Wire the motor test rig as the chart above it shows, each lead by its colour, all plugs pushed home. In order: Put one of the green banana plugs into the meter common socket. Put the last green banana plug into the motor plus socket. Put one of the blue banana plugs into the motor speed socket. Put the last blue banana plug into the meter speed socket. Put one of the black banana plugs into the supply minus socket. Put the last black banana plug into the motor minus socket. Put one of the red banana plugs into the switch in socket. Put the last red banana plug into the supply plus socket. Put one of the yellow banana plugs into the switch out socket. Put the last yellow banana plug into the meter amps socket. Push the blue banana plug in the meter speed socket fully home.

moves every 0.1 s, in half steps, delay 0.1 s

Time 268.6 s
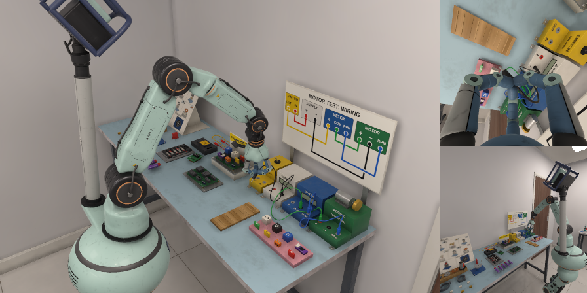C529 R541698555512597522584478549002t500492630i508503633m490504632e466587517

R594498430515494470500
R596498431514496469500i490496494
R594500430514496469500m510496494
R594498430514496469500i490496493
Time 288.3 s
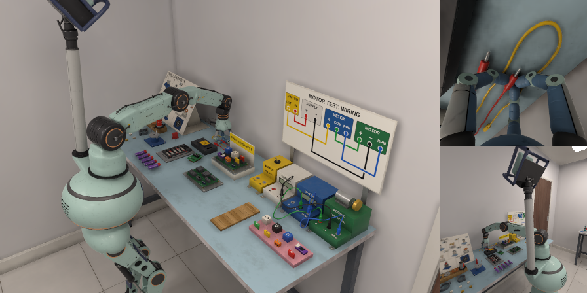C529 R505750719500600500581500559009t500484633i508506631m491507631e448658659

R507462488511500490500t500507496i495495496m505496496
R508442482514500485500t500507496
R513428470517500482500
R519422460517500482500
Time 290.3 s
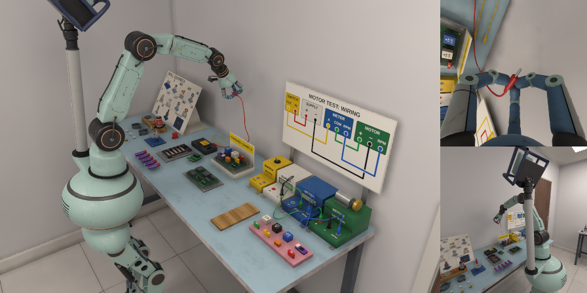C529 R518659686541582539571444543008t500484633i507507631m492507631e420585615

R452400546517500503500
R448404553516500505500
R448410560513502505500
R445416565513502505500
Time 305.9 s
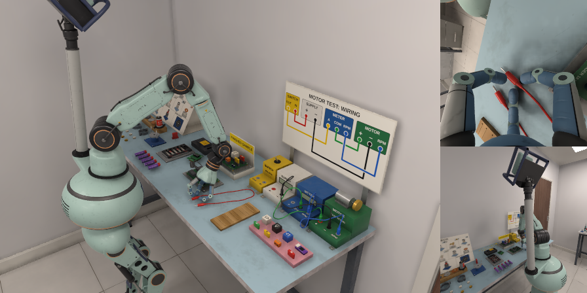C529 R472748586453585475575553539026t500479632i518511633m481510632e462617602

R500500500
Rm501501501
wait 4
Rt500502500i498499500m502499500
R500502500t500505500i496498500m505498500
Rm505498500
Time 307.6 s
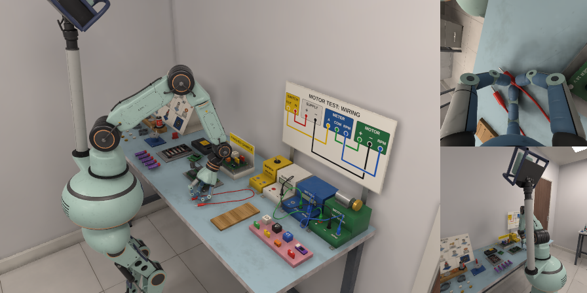C529 R472749586453585475575553539010t500486632i511506633m489506633e462618602

R500494500
R503482502t500501500
R510460506504500498500t500501500i497498498
R517438507508500491500t500502500i496498497m505498497
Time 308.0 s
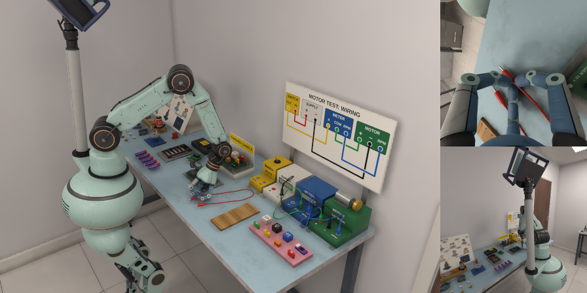C529 R472746587453585476575553539007t500488631i510505631m491504632e460615602

R518412508517500475500t500502499i495498497
R524398510525498461500t500502499i494498496m506498496
R542398511530496453500t500502499i493498496m507497495
R563412511532496449500t500503499i493497495m508497495
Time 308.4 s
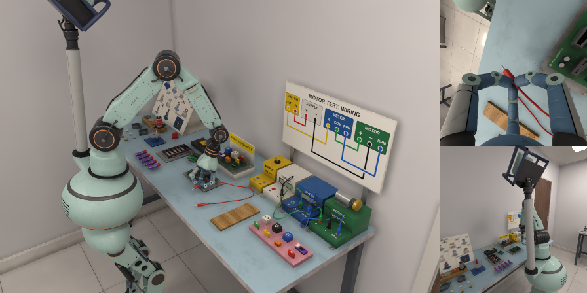C529 R478727589473596488584529546005t500489630i510505631m491504632e441594598

R582434511532496449500
R595452512532496449500i492497495
R605466511531496451500t500503499m508496495
R609474508530498453500
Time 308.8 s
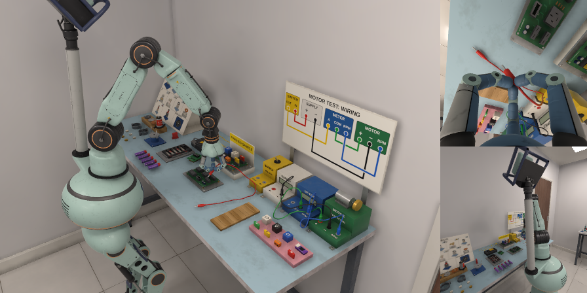C529 R498714593511599512585485551004t500490630i510505632m491504632e432588593

R609480508528498452500i492496495
R609482508527496453500t500502500i492497495m509497494
R606488509526496455500
R602498511524498456500i492497495
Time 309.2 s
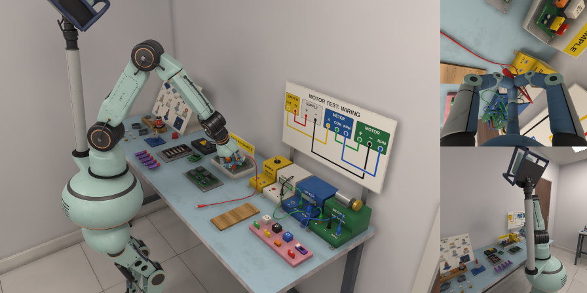C529 R522708595542585531572448546002t500492629i509504632m491503632e439592588

R590518516519500464500
R572538519514500476500
R551552520508500486500
R534558520
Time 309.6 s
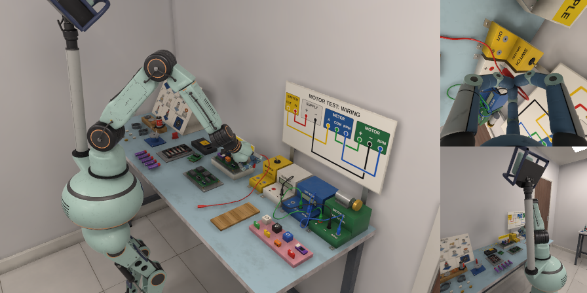C529 R539711598558571540559429539002t500492629i509504632m491503632e448600586

R527558521
R522552518
R515540514
R509524508
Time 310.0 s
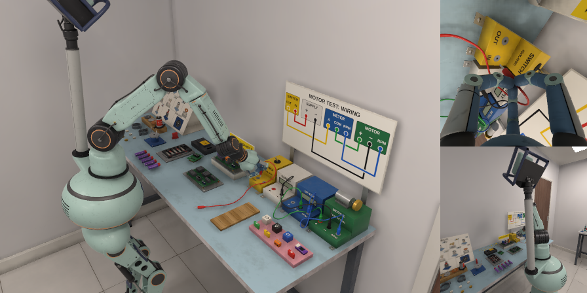C529 R546724602560569541557427538002t500492629i509504632m491503632e458611587

R504512505
hold
R500500500
hold
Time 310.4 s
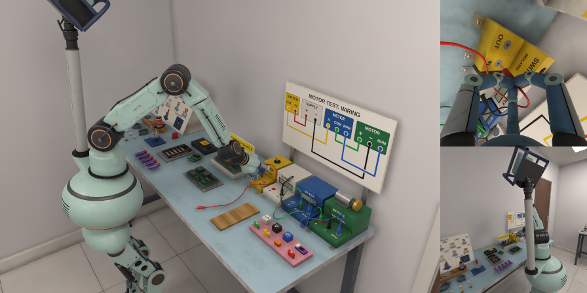C529 R547726603560568541557427538002t500492629i509504632m491503632e459612587

R500500500
R503504499
R504508500
R506510501
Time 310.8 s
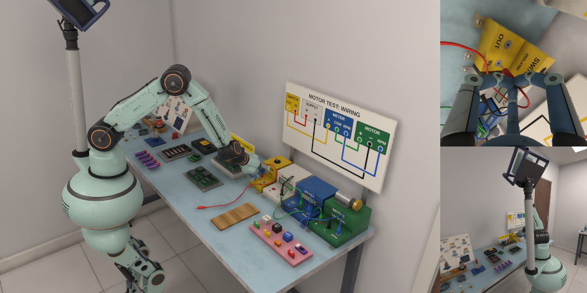C529 R547727602560568541557427538002t500492629i509504632m491503632e460613587

R506510501
R505508499
R505506499
R504506500
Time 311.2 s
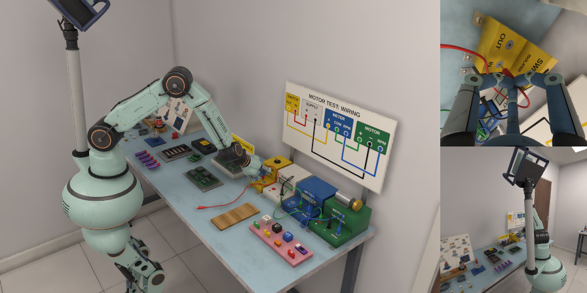C529 R548729602560568541557427538002t500492629i509504632m491503632e461615587

R506504501
R506504501
R507504500
R503504499
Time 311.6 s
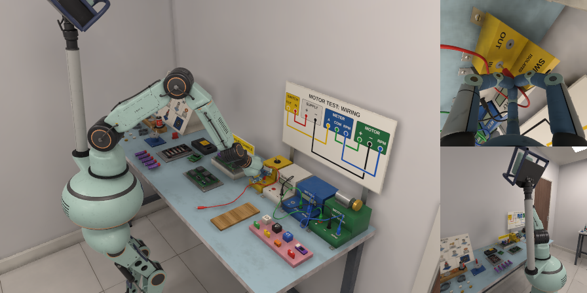C529 R550730603560568541557427538002t500492629i509504632m491503632e462616587

R497504501
hold
hold
R499500502
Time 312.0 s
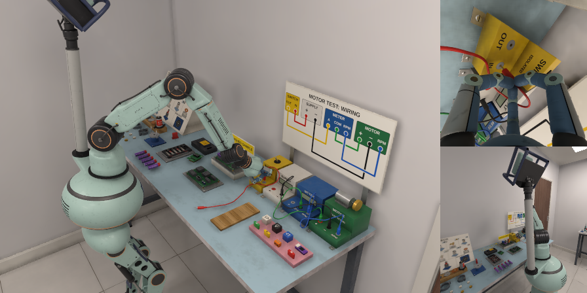C529 R549731603560568541557427538002t500492629i509504632m491503632e462616587

R497502501t500506497i486493489m515493489
R495502501t500511492i480490481m521490481
R495504501t500512492i479490481m521490480
R497508501m522489480
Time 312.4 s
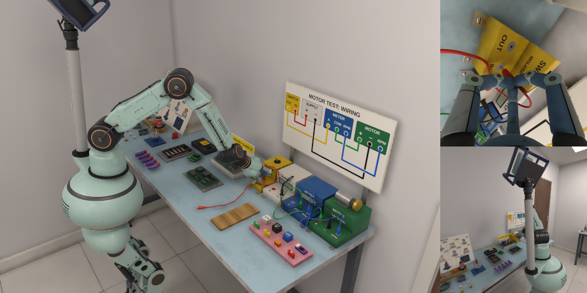C529 R549731603560568541557427538001t500494629i509503632m491503633e462616588

R500512500i478490480
R500512500
R500514500500500500500t500511492m522488479
R500514500
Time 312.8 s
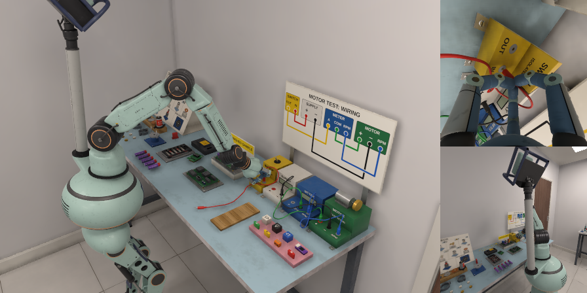C529 R549732603561568541556427538001t500495629i509504633m491504633e463617587

R500518500
R500520500
R500522500
R499526502
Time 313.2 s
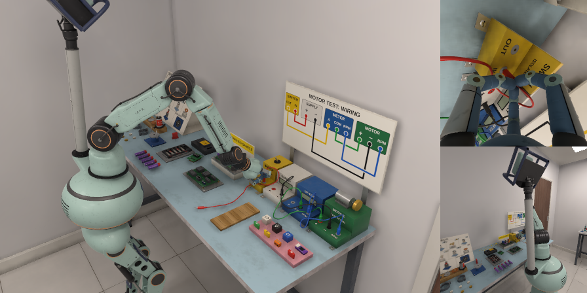C529 R549734603561568541556426538000t500496629i509505633m491505633e464619587

R501524503i478487479m523487479
hold
hold
R499510502t500508494i479488481m521487481
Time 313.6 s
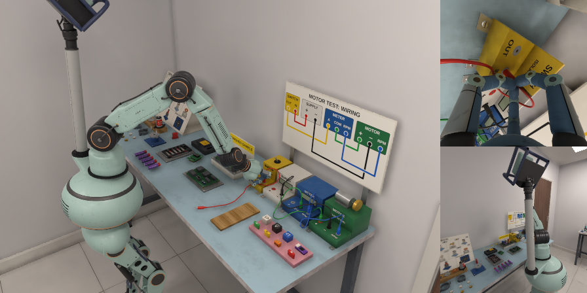C529 R549734603561567541556426538000t500496629i509505633m491505633e464619587

R499502502t500499499i489494490m511493490
R499502502t500488503i503502497m497502497
R497502501t500484505i509506500m491506500
R493496496t500485504i511507500m490507500
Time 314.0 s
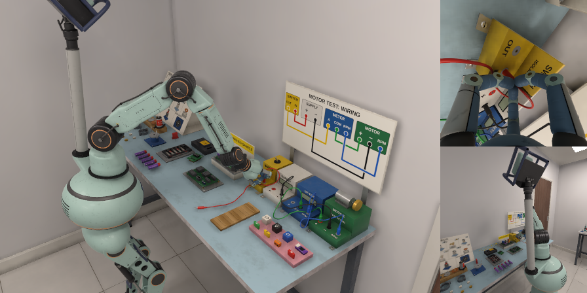C529 R548735603560568541557427538011t500486631i511506631m489507631e464619587

R491484492i508505502
R482472487i503502500m497502500
R473456482500500504500t500500499
R471436483498502520500
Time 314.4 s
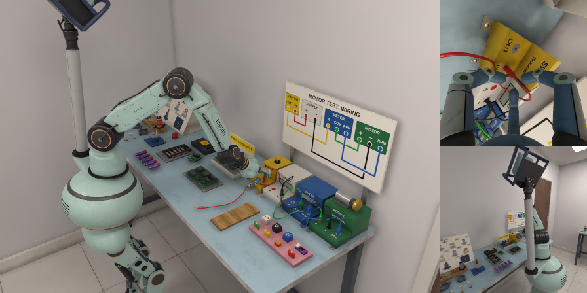C529 R545729600560569541557427538028t500478633i519511632m482511632e460613586

R473420482496506535500t500501500m500499501
R476416481493508540500
R474422480490508541500
R473424479489510542500
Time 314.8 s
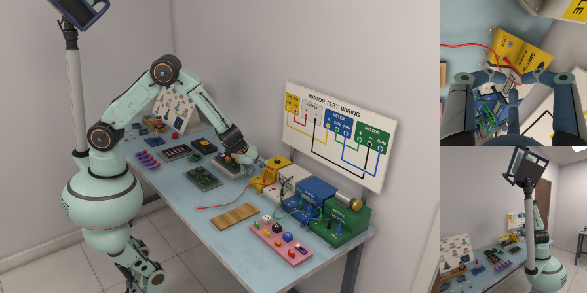C529 R538712596541584536576447537027t500479633i519511632m481510633e449601588

R456440472486512552500
R431464460482516566500
R415498448477520570500
R410530447475518562500
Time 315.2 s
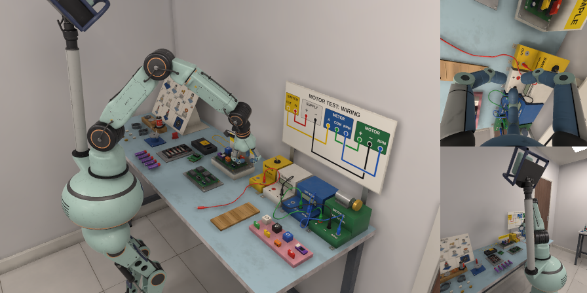C529 R523704588504598522595489531027t500479633i519511632m482510633e447599588

R410550452477516556500
R409558454475516555500
R412562456475514550500
R418564459475512546500
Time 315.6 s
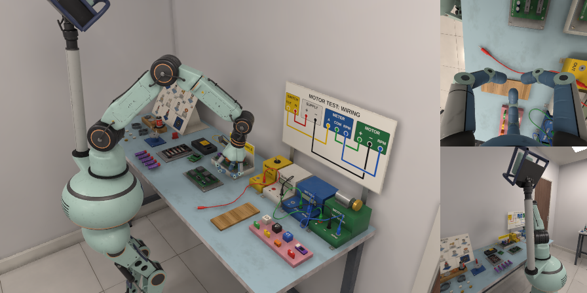C529 R503716577468595507594530518027t500479633i519511632m482510633e453605587

R422570466479508536500
R434576475484506528500
R445578484489504519500
R457578491493502512500
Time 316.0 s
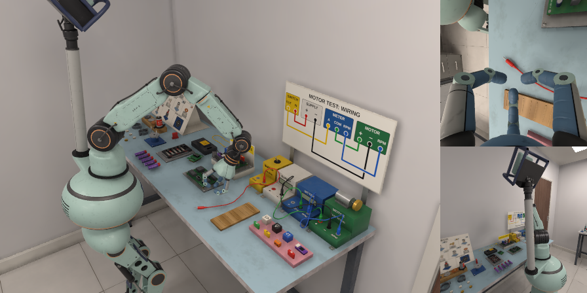C529 R488731571449586498585551508027t500479633i519511632m482510633e461615585

R468562495
R480540498497500501500
R491520499
R496510500
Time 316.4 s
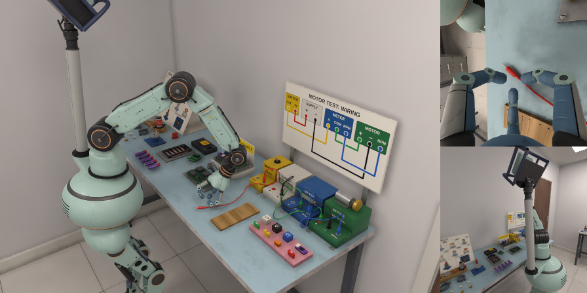C529 R483741570447584496584554507027t500479633i519511632m482510633e464619585

R498504499
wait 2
R500500500
R498504499
R495506497500498500500
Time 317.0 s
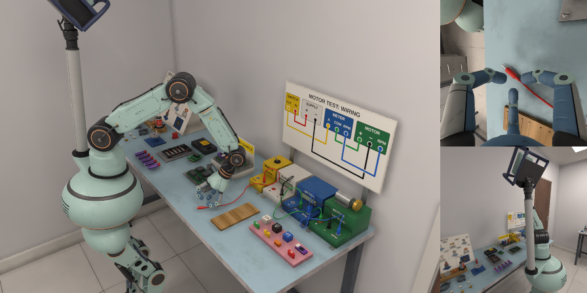C529 R483742570447585496584553507027t500479633i519511632m482510633e464620585

R495508497
R496508495
R496508495
R496508495
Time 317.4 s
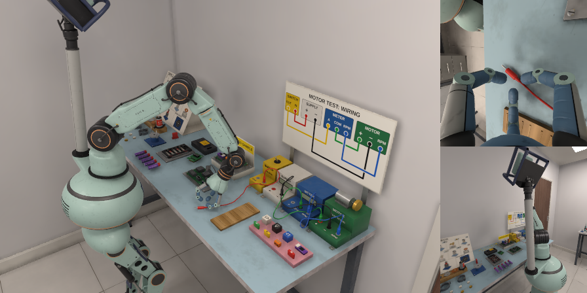C529 R481743569447584496584553507027t500479633i519511632m482510633e464620584

R495508497500498500500
R495508497
R495508497
R496508500
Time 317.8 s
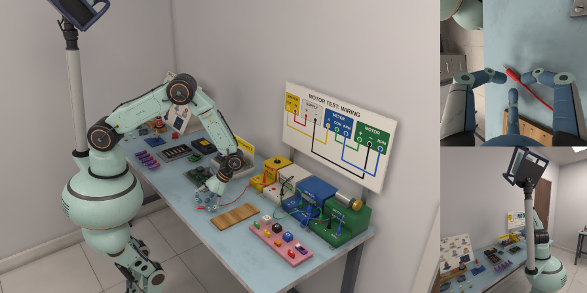C529 R480745569447584495584554508027t500479633i519511632m482510633e465621584

R496508500
R497508501
R496506500
R496508500
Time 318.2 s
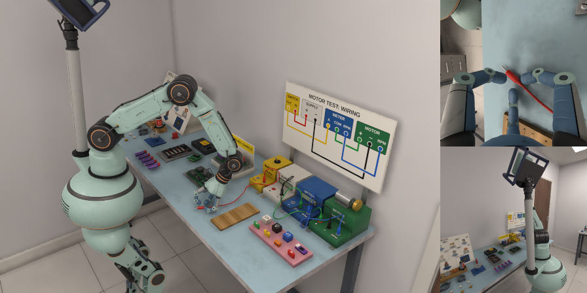C529 R480747569447585495584553508027t500479633i519511632m482510633e465622584

R498508499
R500508500
R502508501
R500510500
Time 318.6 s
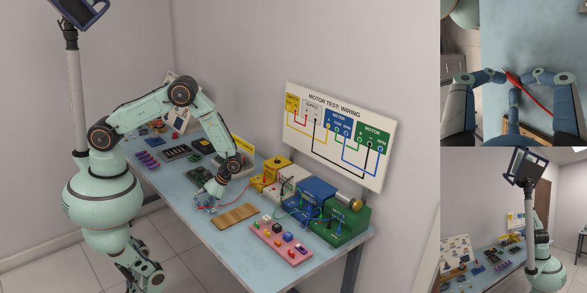C529 R479748568447584495584554508026t500479633i519511632m482510633e466623584

R500500500i500500501
Rm500503501
hold
hold
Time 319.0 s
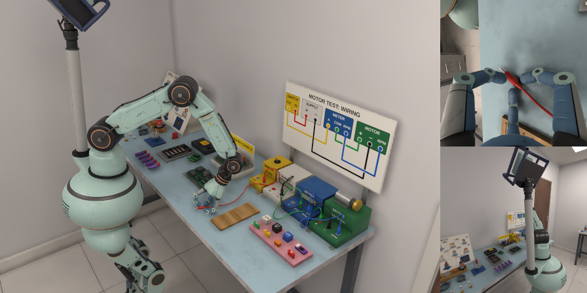C529 R479748568447585495584553508026t500479633i518510633m482510633e466623584

R500500500
hold
Rt500505500i495498500m505498500
hold
R500502500t500505500i495498500
R500502500t500504500i496497500m505497500
R500502500t500504500i496497500
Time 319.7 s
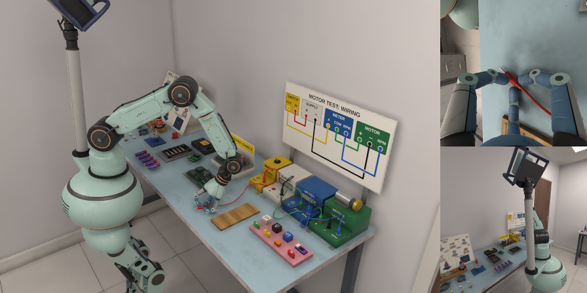C529 R479749568447585495584553508016t500484633i514508633m486508633e466623584

R500504500t500504500i496497500m505497500
Rt500499500i495497500m501500500
Rt500501499i498499498m503498498
Rt500504497i495498495m505497495
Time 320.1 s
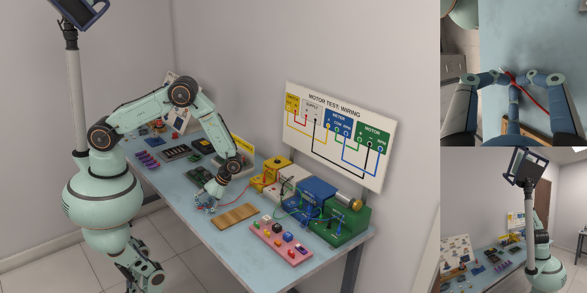C529 R479749569447585495584553508011t500485633i511506634m489506634e466623584

Ri496498496m505498496
Rt500503499
Ri495498497
hold
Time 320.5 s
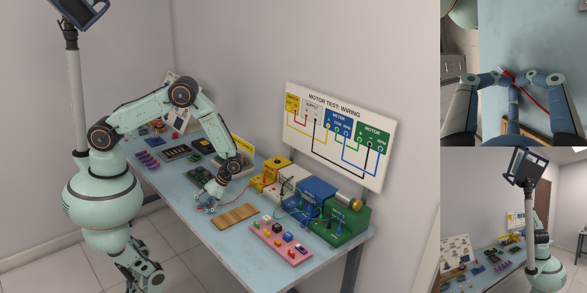C529 R479749568447585495584553508007t500488631i510505632m490505632e466623584

hold
R502494501t500500501
R504480500m505498498
R511456502502500497500t500501500i495498497m505498497
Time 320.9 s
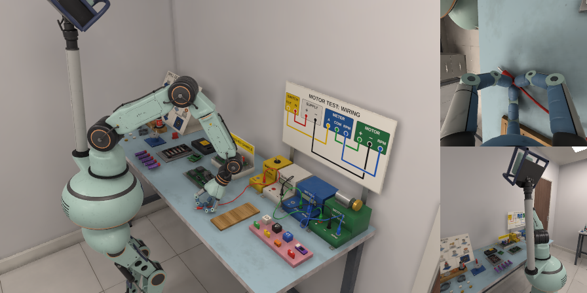C529 R480748569447584495584553508006t500488631i509505632m490505632e465622584

R513434501506498490500t500502499i495498496m505498497
R516408500514494476500i494498496m506498496
R514390499520490466500t500502499i493497495m507498495
R516382500523488460500t500504498i492496495m508496495
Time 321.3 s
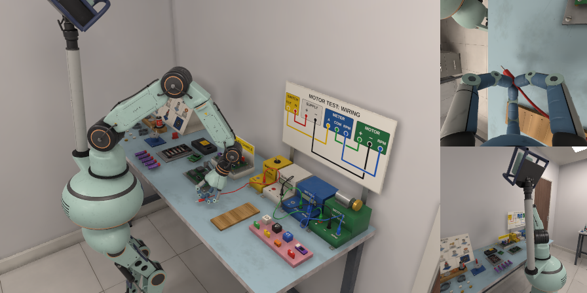C529 R483732569458591500590541514005t500489630i509505632m491505632e452605584

R522384501523488458500
R538394506523486453500
R556408512522484450500t500502500i492497495m508497495
R579430516521484448500
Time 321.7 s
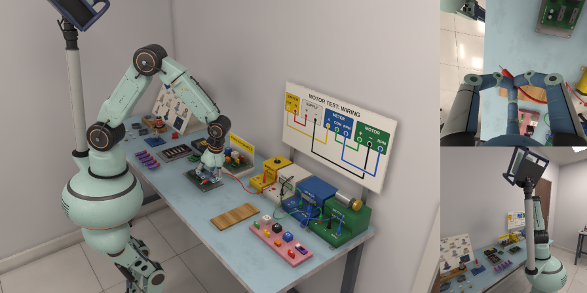C529 R491708570490599513596505528002t500492629i509503632m491503632e432588585

R597454520520486449500m509497494
R607476523518488450500i491497494
R610490525517488452500
R612496526514488453500
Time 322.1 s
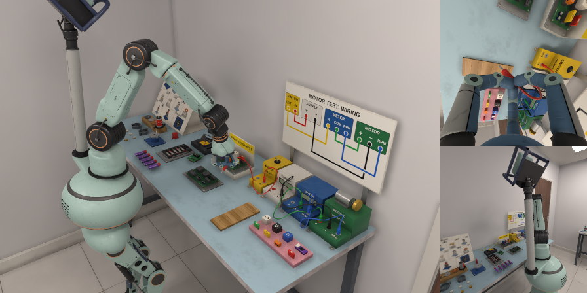C529 R513698575525593528587466536002t500492629i509503632m491503632e433589583

R612500526511490453500
R608506526510492455500
R604514528509492457500
R585534525508494467500
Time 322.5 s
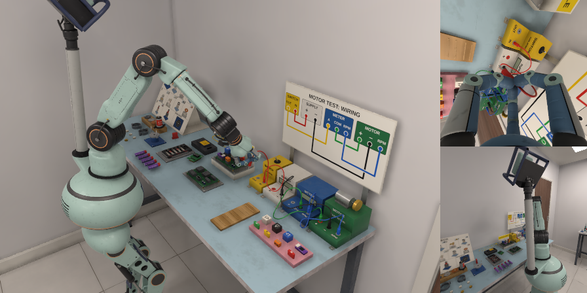C529 R537698581551578537568437539002t500492629i509503632m491503632e442596581

R566552522506496478500
R543562521503498488500
R528566519
R520568517
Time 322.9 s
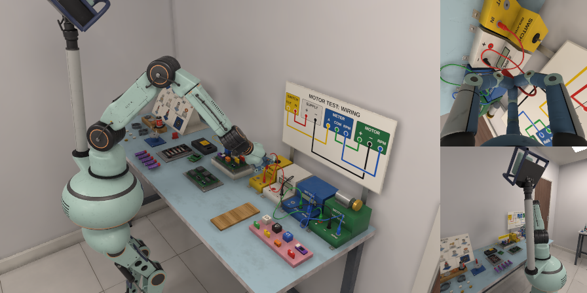C529 R550708586560569541557427539002t500492629i509503632m491503632e453606580

R520566514
R518562513
R516556512
R513542510
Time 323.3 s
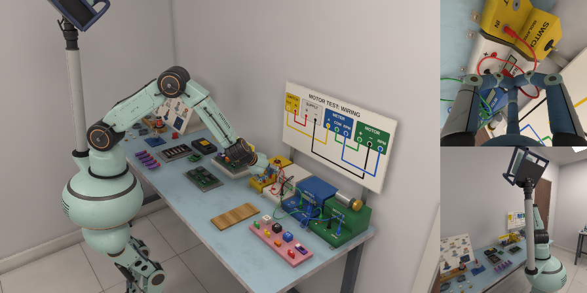C529 R554721588560568541557427538002t500492629i509503632m491503632e461615580

R508528507
hold
hold
R500500500
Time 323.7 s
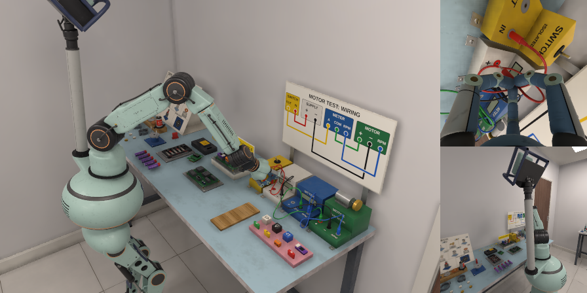C529 R556726590560568541557427538002t500492629i509503632m491503632e462618580

hold
hold
hold
hold
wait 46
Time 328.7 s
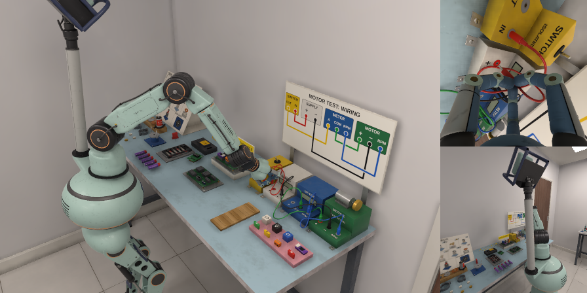C529 R556726590560568541557427538002t500493629i509503632m491503632e462618580

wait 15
R500502500
R503506499
R504510500
R504512500
R504510500
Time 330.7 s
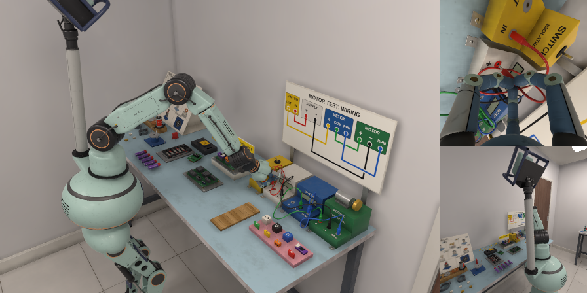C529 R556728590560568541557427538002t500493629i509503632m491503632e463619580

R504506500
R504504500
R504504500
R506504501
